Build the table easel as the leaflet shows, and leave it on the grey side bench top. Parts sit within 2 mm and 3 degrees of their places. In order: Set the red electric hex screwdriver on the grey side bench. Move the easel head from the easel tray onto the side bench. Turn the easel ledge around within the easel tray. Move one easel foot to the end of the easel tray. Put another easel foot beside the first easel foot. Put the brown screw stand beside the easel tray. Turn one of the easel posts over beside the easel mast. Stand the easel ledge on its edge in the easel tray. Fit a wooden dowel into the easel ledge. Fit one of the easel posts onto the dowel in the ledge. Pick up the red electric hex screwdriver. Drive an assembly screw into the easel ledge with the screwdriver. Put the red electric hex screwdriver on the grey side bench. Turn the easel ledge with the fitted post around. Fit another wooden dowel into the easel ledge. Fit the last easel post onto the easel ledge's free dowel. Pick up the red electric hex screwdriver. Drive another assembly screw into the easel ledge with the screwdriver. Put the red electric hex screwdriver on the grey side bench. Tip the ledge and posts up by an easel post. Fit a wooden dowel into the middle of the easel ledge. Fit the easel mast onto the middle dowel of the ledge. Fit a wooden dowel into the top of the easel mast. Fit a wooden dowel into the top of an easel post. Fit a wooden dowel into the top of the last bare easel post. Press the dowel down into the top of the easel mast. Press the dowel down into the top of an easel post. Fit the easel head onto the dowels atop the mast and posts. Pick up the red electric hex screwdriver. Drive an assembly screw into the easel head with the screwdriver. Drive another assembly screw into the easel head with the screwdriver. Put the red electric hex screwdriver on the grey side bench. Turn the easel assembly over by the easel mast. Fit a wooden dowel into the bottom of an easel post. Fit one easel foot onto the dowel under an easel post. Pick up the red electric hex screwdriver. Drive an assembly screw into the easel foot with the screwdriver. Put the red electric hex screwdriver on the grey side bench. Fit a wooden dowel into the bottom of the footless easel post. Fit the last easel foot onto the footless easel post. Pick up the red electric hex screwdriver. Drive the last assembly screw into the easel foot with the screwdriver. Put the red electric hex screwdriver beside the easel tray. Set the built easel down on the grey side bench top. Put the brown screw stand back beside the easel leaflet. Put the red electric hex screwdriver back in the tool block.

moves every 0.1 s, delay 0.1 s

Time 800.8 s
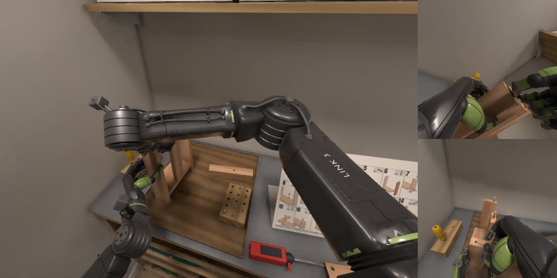C538 R455586345464590523554500584000t517536606i518559608m506543574r490540566l478539560e535546320 L452601345543499590590501457053t515487624i522419625m504419625r488418622l473424609e412628235 E487538

hold
hold
hold
hold
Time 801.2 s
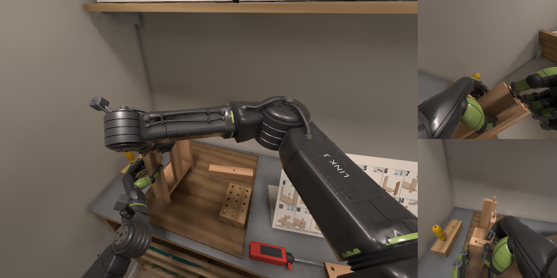C538 R455586345464590523554500584000t517536606i518559608m506543574r490540566l478539560e534546320 L452601345543499590590501457053t515487624i522419625m504419625r488418622l473424609e412628235 E487538

R501500499
hold
R501500499
R501500499
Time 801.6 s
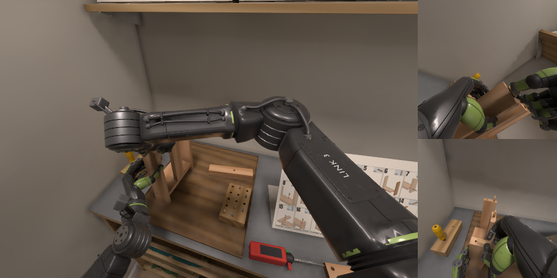C538 R455586345464590523554500584000t517536606i518559608m506543574r490540566l478539560e534547320 L452601345543499590590501457053t515487624i522419625m504419625r488418622l473424609e412628235 E487538

R501501499 Lt504448480
hold
R501500499
R501500499
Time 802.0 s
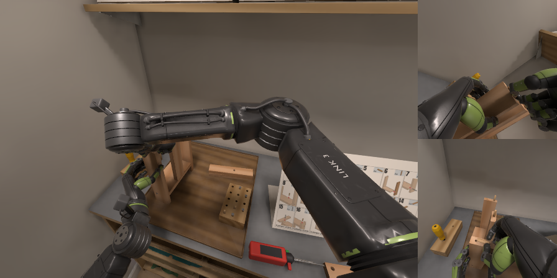C538 R455587345464590523554500584000t517536606i518559608m506543574r490540566l478539560e534547320 L452601345543499590590501457053t515487624i522419625m504419625r488418622l473424609e412628235 E487538

hold
R501500500
hold
hold
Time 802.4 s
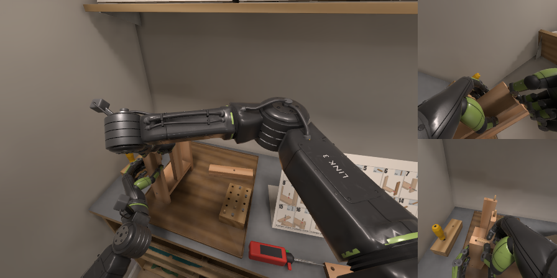C538 R455587345464590523554500584000t517536606i518559608m506543574r490540566l478539560e534547320 L452601345543499590590501457053t515487624i522419625m504419625r488418622l473424609e412628235 E487538

Rt500505500i501495500
hold
Ri501495500
Rt500500499i500499499r500500499l501500499
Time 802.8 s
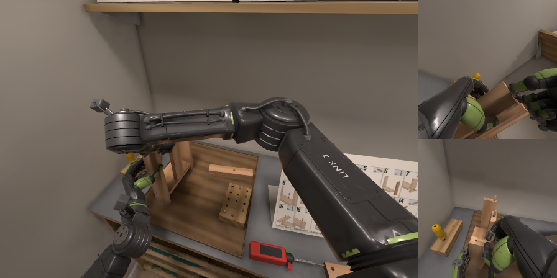C538 R455587345464590523554500584000t518538606i519556608m506543574r490540566l478539560e534547320 L452601345543499590590501457053t515487624i522419625m504419625r488418622l473424609e412628235 E487538

Rt500503498i500497497m500500498r500500497l501500497
R501499499t500504497i500496497m500500497
Rm500500497r500500497l501500497
R501499499t500503499m500500497r500500497
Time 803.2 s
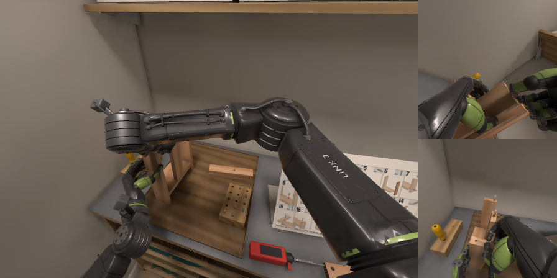C538 R455587345464590523554500584000t518538606i519556608m506543572r490540564l479539557e535547320 L452601345543499590590501457053t515487624i522419625m504419625r488418622l473424609e412628235 E487538

Rt500502499i500498499m500500497r500500497l500500498
Rm500500497l500500498
R501500499r500501498l500501499
hold
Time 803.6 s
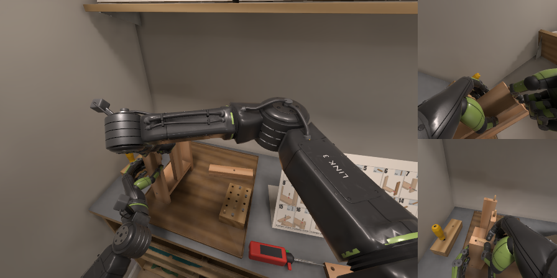C538 R455587345464590523554500584000t518538606i519556608m506544568r490540560l479539555e535547320 L452601345543499590590501457053t515487624i522419625m504419625r488418622l473424609e412628235 E487538

hold
hold
hold
Rr499501500l500500499
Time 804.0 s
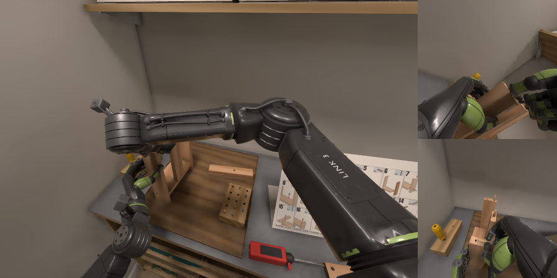C538 R455587345464590523554500584000t518538606i519556608m506543567r490541560l479540554e535547320 L452601345543499590590501457053t515487624i522419625m504419625r488418622l473424609e412628235 E487538

Rt500503499i500497499m500501499r499501499
Rm500501498l500501499
Rm500501498r500501498l500501499
Rt501504498i501496498m500500498r500501498l500501498
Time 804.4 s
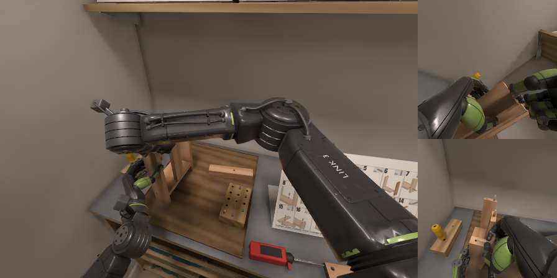C538 R455587345464590523554500584000t518538606i519556608m506544566r490542559l478541553e535547320 L452601345543499590590501457053t515487624i522419625m504419625r488418622l473424609e412628235 E487538

Rm500500498r500501498
Rt500504498m500500498
Rr500501499
hold
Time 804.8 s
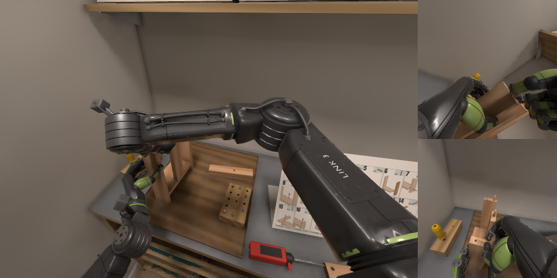C538 R455587345464590523554500584000t518538606i519556608m506545564r490543557l478542552e535547320 L452601345543499590590501457053t515487624i522419625m504419625r488418622l473424609e412628235 E487538

hold
hold
R501499499
hold
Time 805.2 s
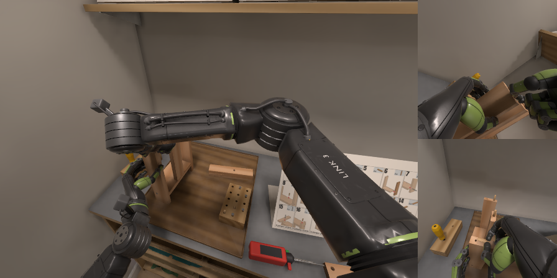C538 R455587345464590523554500584000t518538606i519556608m506545563r490543556l478542552e535547320 L452601345543499590590501457053t515487624i522419625m504419625r488418622l473424609e412628235 E487538

hold
Rt500502499i500498499m500500501r500499501
Rm500500503r500499502l501499502
Rr500499503
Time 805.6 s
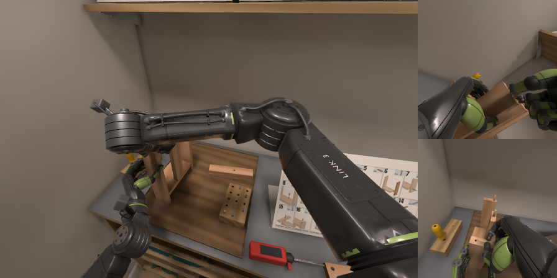C538 R455587345464590523554500584000t518538606i519556608m506545564r490543557l478542552e535547320 L452601345543499590590501457053t515487624i522419625m504419625r488418622l473424609e412628235 E487538

Rm500499503l501499502
hold
hold
hold
R500498500
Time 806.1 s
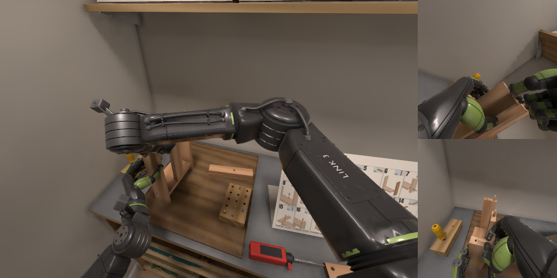C538 R455587345464590523554500584000t518538606i519556608m506543567r490542560l479540554e535547320 L452601345543499590590501457053t515487624i522419625m504419625r488418622l473424609e412628235 E487538

hold
R501497499
hold
R501497499
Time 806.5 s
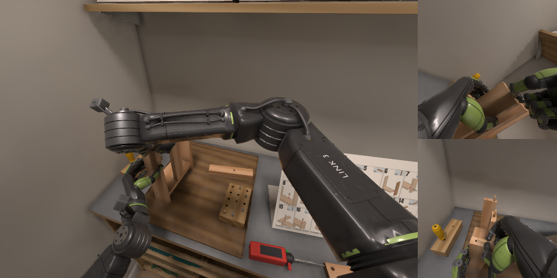C538 R455587345464590523554500584000t518538606i519556608m506543567r490542560l479540554e535547320 L452601345543499590590501457053t515487624i522419625m504419625r488418622l473424609e412628235 E487538

hold
R501498499
R501498499
R501497499
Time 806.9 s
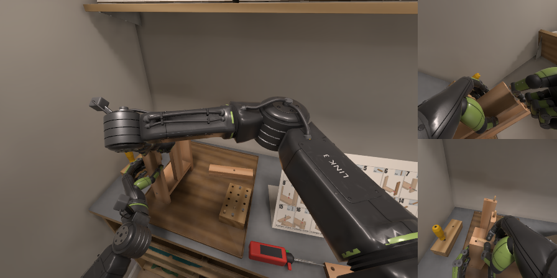C538 R455586345464590523554500584000t518538606i519556608m506543567r490542560l479540554e534547320 L452601345543499590590501457053t515487624i522419625m504419625r488418622l473424609e412628235 E487538

hold
hold
hold
hold
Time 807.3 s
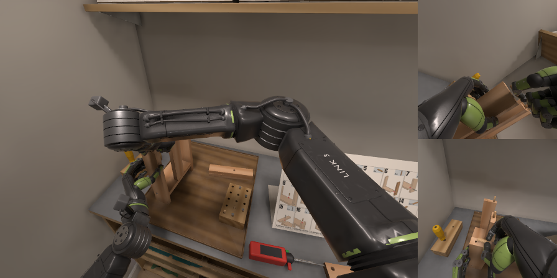C538 R455586345464590523554500584000t518538606i519556608m506543567r490542560l479540554e534546320 L452601345543499590590501457053t515487624i522419625m504419625r488418622l473424609e412628235 E487538

hold
hold
hold
hold
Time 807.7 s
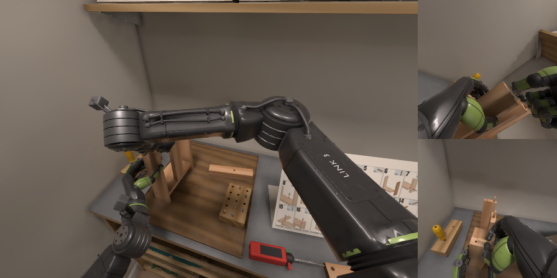C538 R455586345464590523554500584000t518538606i519556608m506543567r490542560l479540554e534546320 L452601345543499590590501457053t515487624i522419625m504419625r488418622l473424609e412628235 E487538

hold
hold
R501493500
R501488500
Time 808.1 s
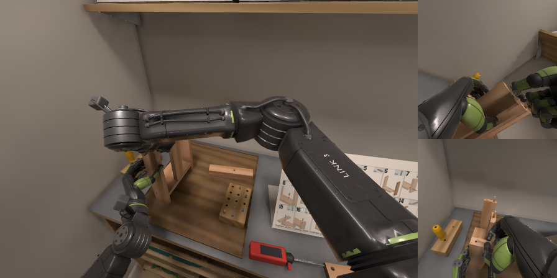C538 R455586345464590523554500584000t518538606i519556608m506543567r490542560l479540554e534546320 L452601345543499590590501457053t515487624i522419625m504419625r488418622l473424609e412628235 E487538

R501485499
R501485499500499499500
R501487499500496498500
R501490500499492496500
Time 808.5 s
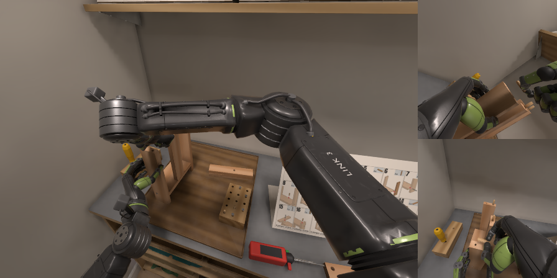C538 R455580345465591523553499585000t518538606i519556608m506543567r490542560l479540554e535543319 L452601345543499590590501457053t515487624i522419625m504419625r488418622l473424609e412628235 E487538

R501493500498488494500
R501495501498484492500
R501497501499483491500
R501497500499483491500e507493500
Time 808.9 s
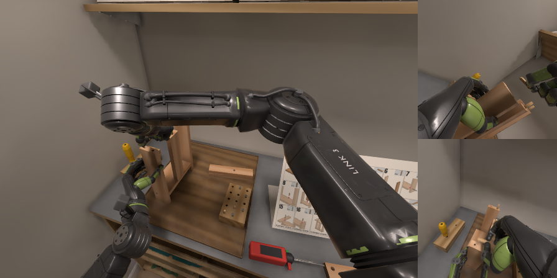C538 R455578345471595514535497594000t518538606i519556608m506543567r490542560l479540554e537541320 L452601345543499590590501457053t515487624i522419625m504419625r488418622l473424609e412628235 E487538

R501497500498484492500
R501497500498484492500
R501497500499483491500
R500497500499483491500
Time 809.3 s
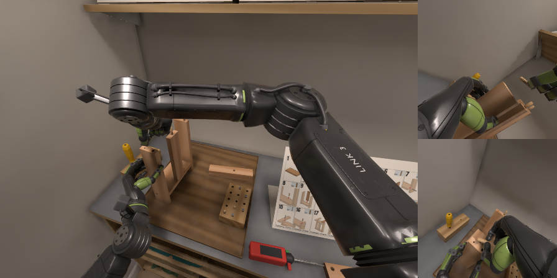C538 R455577345481598505510497599000t518538606i519556608m506543567r490542560l479540554e539539319 L452601345543499590590501457053t515487624i522419625m504419625r488418622l473424609e412628234 E487538

R500497500498484492500
R500497499499484492500
R500497499501483492500
R500496499503483492500
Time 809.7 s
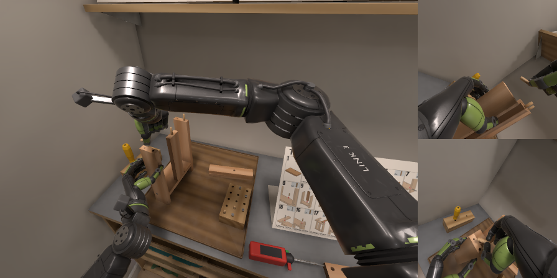C538 R455577345494600500484499599000t518538606i519556608m506543567r490542560l479540554e540538319 L452601345543499590590501457053t515487624i522419625m504419625r488418622l473424609e412628234 E487538

R500495499504484492500
R501495499505484492500e502492498
R500495499505483493500
R500496499505483493500
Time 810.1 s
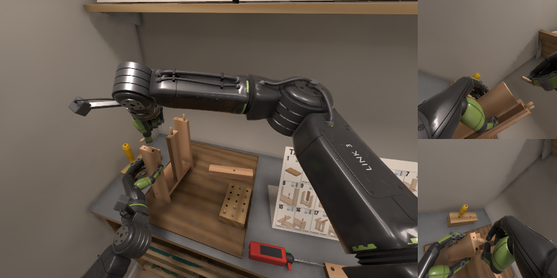C538 R455575345506600507459496591000t518538606i519556608m506543567r490542560l479540554e541535319 L452601345543499590590501457053t515487624i522419625m504419625r488418622l473424609e412628234 E487538

R501496499505484492500
R501495499505484492500
R500495499504483493500
R500495498504483493500
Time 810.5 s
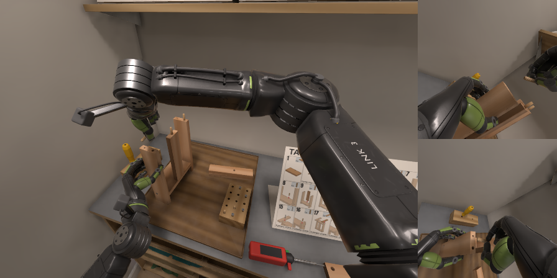C538 R455573346515598516437497578000t518538606i519556608m506543567r490542560l479540554e542534319 L452601345543499590590501457053t515487624i522419625m504419625r488418622l473424609e412628234 E487538

R501496498505484493500
R501497498506484493500
R501498498507484495500
R501499498508483497500
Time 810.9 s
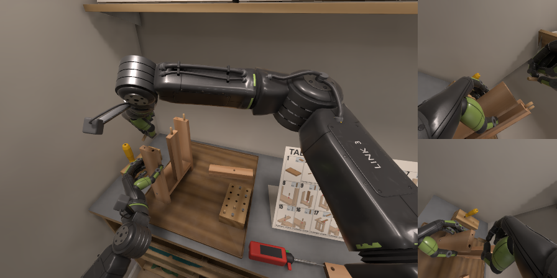C538 R455572346519594528419499559000t518538606i519556608m506543567r490542560l479540554e543534319 L452601345543499590590501457053t515487624i522419625m504419625r488418622l473424609e412628234 E487538

R501499498508483497500e512500501
R501500498509484498500
R501500498509484498500
R502500498508483498500
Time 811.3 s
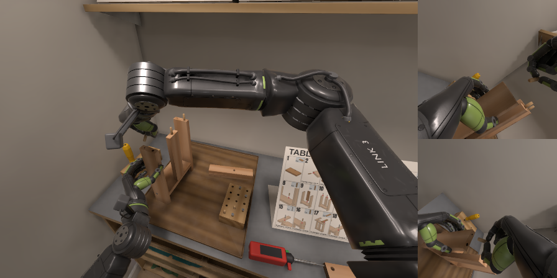C538 R455572346514588545407496537000t518538606i519556608m506543567r490542560l479540554e548535319 L452601345543499590590501457053t515487624i522419625m504419625r488418622l473424609e412628234 E487538

R502500498508483498500
R501500498509483498500
R501500498509484497500
R502500499509484497500
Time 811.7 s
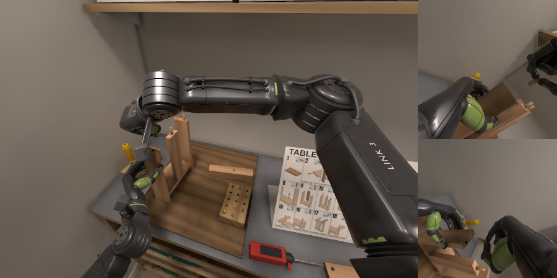C538 R455572346504581558401497511000t518538606i519556608m506543567r490542560l479540554e554537320 L452601345543499590590501457053t515487624i522419625m504419625r488418622l473424609e412628234 E487538

R502500499509483499500
R502501498508483500500
R502501498508484502500e516506500
R502501498508484503500
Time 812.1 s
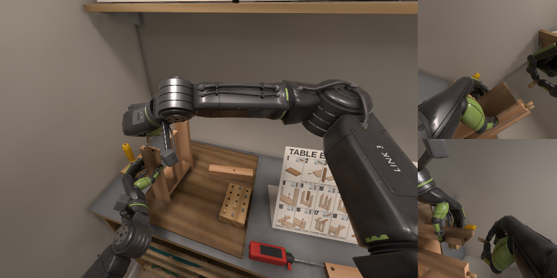C538 R455572346489573567401498486000t518538606i519556608m506543567r490542560l479540554e561539320 L452601345543499590590501457053t515487624i522419625m504419625r488418622l473424609e412628234 E487538

R502501498508483504500 Lt502448480i499532492m501518495r500508500
R503503499508483504500
R503502499508483504500
R502502499508483504500
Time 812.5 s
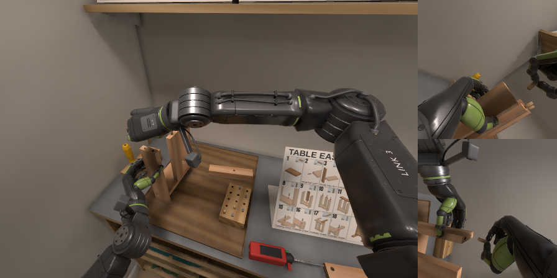C538 R455573346467563570408496461000t518538606i519556608m506543567r490542560l479540554e568544319 L452601345543499590590501457053t515487624i522419625m504419625r488418622l473424609e412628234 E487538

R502502499508484503500
R502502500508484503500
R501502500508484504500t499502500
R501502500508484504500
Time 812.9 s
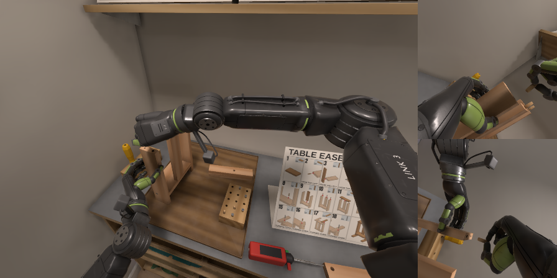C538 R454574346447553566421498439000t518538606i519556608m506543567r490542560l479540554e573548319 L452601345543499590590501457053t515487624i522419625m504419625r488418622l473424609e412628234 E487538

R501504500506487503500
R501507499504491501500t500502499r500499501l500500501
R500507499
R500505498501499500500
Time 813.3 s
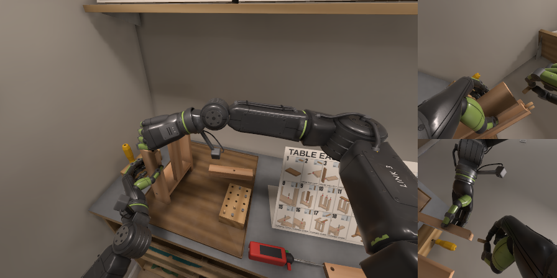C538 R454576345434546560432500426000t517538606i519556608m506543567r490541560l479540555e574557319 L452601345543499590590501457053t515487624i522419625m504419625r488418622l473424609e412628234 E487538

R500503499
hold
R500499499
hold
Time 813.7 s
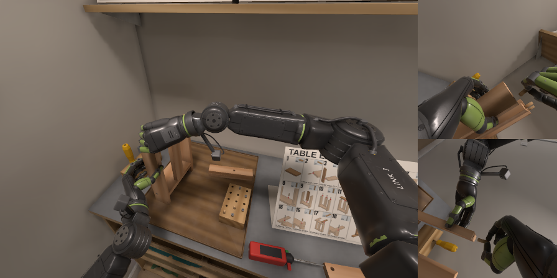C538 R454577345434545560433500426000t517538606i519556608m506543567r490541561l478540555e574558319 L452601345543499590590501457053t515487624i522419625m504419625r488418622l473424609e412628234 E487538

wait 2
R501500498499500503500
R501501498497500505500
R501502498497500505500
R501502499498500505500
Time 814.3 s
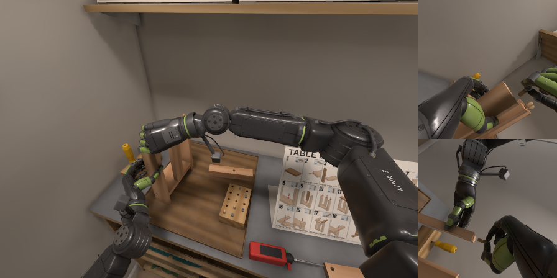C538 R454578345432544559433495426000t517538606i519556608m506543567r490541561l478540555e575561318 L452601345543499590590501457053t515487624i522419625m504419625r488418622l473424609e412628234 E487538

R501503499
R500503498
hold
hold
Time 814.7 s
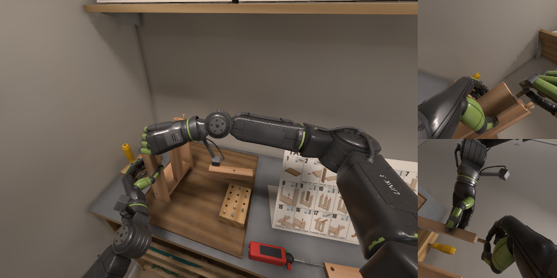C538 R454579345431542558433492426000t517538606i519556608m506543567r490541561l478540555e576564318 L452601345543499590590501457053t515487624i522419625m504419625r488418622l473424609e412628234 E487538

R500499499
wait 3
R500500499
R500501499
R500502499
R500502499
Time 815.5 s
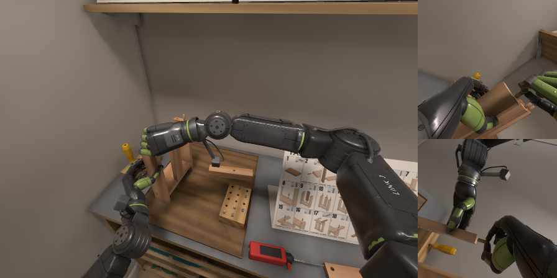C538 R454580345431542558433492426000t517538606i519556608m506543567r490541561l478540555e576564318 L452601345543499590590501457053t515487624i522419625m504419625r488418622l473424609e412628234 E487538

R500501499
R501501499
R501501499
R500501499
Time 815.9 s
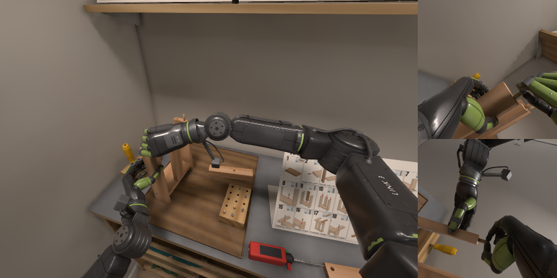C538 R454581345431542558433492426000t517538606i519556608m506543567r490541561l478540555e576565318 L452601345543499590590501457053t515487624i522419625m504419625r488418622l473424609e412628234 E487538

R500501499
R500501499
R500498499
R500498499
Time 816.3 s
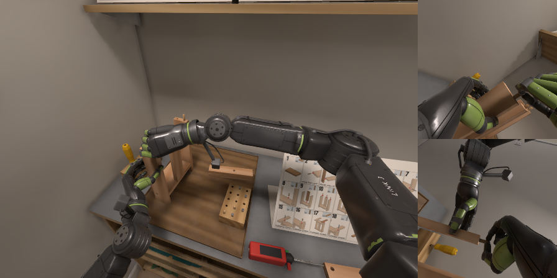C538 R454582345431542558433492426000t517538606i519556608m506543567r490541561l478540555e576565318 L452601345543499590590501457053t515487624i522419625m504419625r488418622l473424609e412628234 E487538

Rt501502499 L500499499
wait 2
Lt503448480
Rt501501500i500499500
Rt499500500i500499500
Rt500498500i500502500
Rt500495500i500505499
Rt500492502i499508500m500500502r500500501l500500501
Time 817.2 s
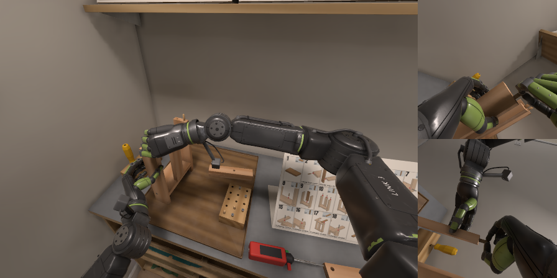C538 R454581345431542558433492426000t517537606i519557608m506543567r490541561l478540555e576565318 L452601345543499590590501457053t515487624i522419625m504419625r488418622l473424609e412628234 E487538

Rt500495500i499506500m500500504r500500502l500500502
Rm500500505r500499503
Rm500500504r500499503l500500502
Rr500500502
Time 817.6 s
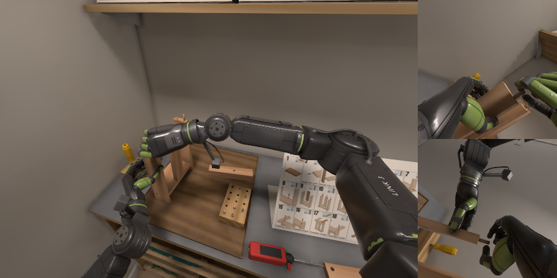C538 R454581345431542558433492426008t517531606i518564608m506543572r490540563l478540557e576565318 L452601345543499590590501457053t515487624i522419625m504419625r488418622l473424609e412628234 E487538

Ri500499500m500500502r500500502l500500501
R502496497l501500501
R505491495
R507487493l500499501
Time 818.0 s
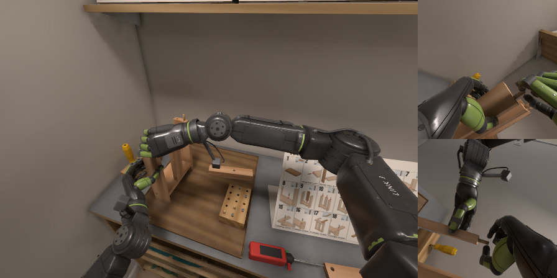C538 R455580344431542558433492426007t517531606i518564608m506543574r490540566l479540559e577564317 L452601345543499590590501457053t515487624i522419625m504419625r488418622l473424609e412628234 E487538

R508486492l500499501
R508486493t501499500
R507487494
R505490494499500500500
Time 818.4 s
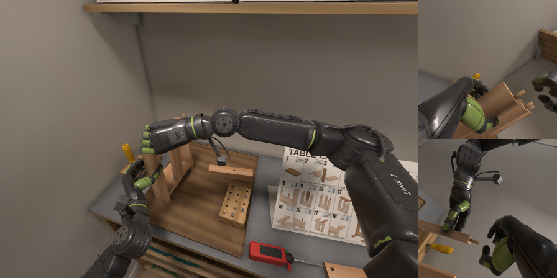C538 R458574342431542558433492426008t518530606i518564608m506543574r490540566l478539559e580561316 L452601345543499590590501457053t515487624i522419625m504419625r488418622l473424609e412628234 E487538

R503493496
R502496497
hold
hold
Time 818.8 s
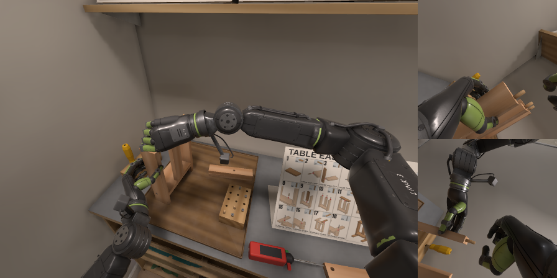C538 R459573341431543558433492426008t518530606i518564608m506543574r490540566l478539559e581560316 L452601345543499590590501457053t515487624i522419625m504419625r488418622l473424609e412628234 E487538

hold
hold
hold
R499499499
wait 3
R503490496
